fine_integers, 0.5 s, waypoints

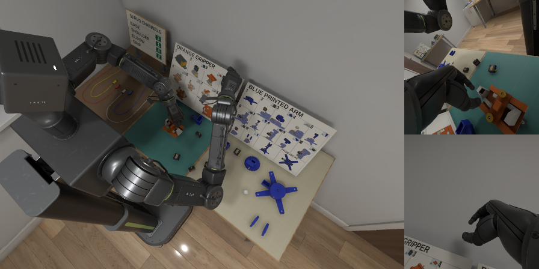R 583 -146 392, 63 56 -54, 68 -7 73, 11, tips 13 23 104, 13 56 105, 6 36 62, -9 33 56, -18 34 49. L 380 -5 129, 1 1 -100, 39 92 1, 11, tips 13 -22 104, 13 -56 105, 5 -37 62, -8 -34 55, -18 -33 50. Base. Camera 80 -445 1049, 32 29 -90, 61 -79 -4
58320,-14601,39159,16727,20304,14264,1094,1267,2259,10424,1297,5612,10516,564,3614,6181,-862,3343,5568,-1850,3386,4886,37964,-471,12924,6178,30777,225,1140,1284,-2236,10429,1253,-5621,10520,515,-3652,6245,-847,-3409,5530,-1766,-3315,4958,0,0,0

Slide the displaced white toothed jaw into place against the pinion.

58260,-14712,39174,16713,20296,14260,1060,1286,2273,10425,1288,5559,10515,480,3614,6133,-869,3411,5487,-1835,3387,4890,37281,-2174,13677,1860,31348,42,1158,1283,-2265,10423,1228,-5628,10483,477,-3670,6170,-852,-3410,5540,-1741,-3316,4962,1,-1,-1
